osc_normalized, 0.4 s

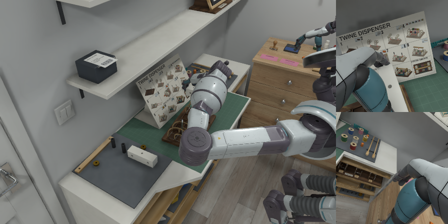R 433 -508 290, 0 0 -100, 100 0 0, 119, tips 21 -14 152, 30 130 154, 6 130 155. L 701 183 192, 13 -27 -95, -94 -34 -4, 119, tips 23 26 145, 31 -140 147, 7 -140 149. Base. Camera -72 1154 1034, 57 -53 -63, -69 -72 -1

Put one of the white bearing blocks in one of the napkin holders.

[0.000, 0.000, 0.000, 0.000, 0.000, 0.000, -1.00, 0.000, 0.000, 0.000, 0.000, 0.000, 0.000, 0.000, 0.000, 0.000, -0.002, 0.002, -0.025, -0.011, -0.011, 0.000, -1.00, 0.000, 0.000, 0.000, 0.000, 0.000, 0.000, 0.000, 0.000, 0.000, 0.000, 0.000, 0.000]
